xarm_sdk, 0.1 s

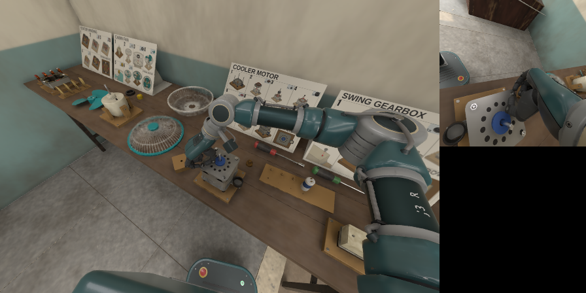R 404 130 114, 5 -12 -99, -45 89 -13, 6, tips 18 32 106, 18 64 108, 6 43 74, -10 41 65, -22 40 58. Base. Camera 130 14 560, 63 13 -76, 20 -98 0
arm.set_servo_cartesian([403.6, 130.2, 114.2, -172.6, -0.6, -153.4])
arm.set_gripper_position(56)
arm.move_thumb(18.0, 32.1, 106.4)
arm.move_index(17.6, 63.6, 107.7)
arm.move_middle(6.5, 43.1, 73.8)
arm.move_ring(-9.9, 41.0, 65.4)
arm.move_little(-21.7, 39.7, 58.5)
base.move(0.0, 0.0, 0.0)

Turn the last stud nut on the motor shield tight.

arm.set_servo_cartesian([403.3, 131.2, 114.0, -173.6, -3.5, -126.3])
arm.set_gripper_position(53)
arm.move_thumb(18.1, 31.8, 105.9)
arm.move_index(17.5, 62.1, 107.5)
arm.move_middle(6.4, 43.4, 73.6)
arm.move_ring(-9.9, 40.1, 65.7)
arm.move_little(-21.7, 39.7, 58.3)
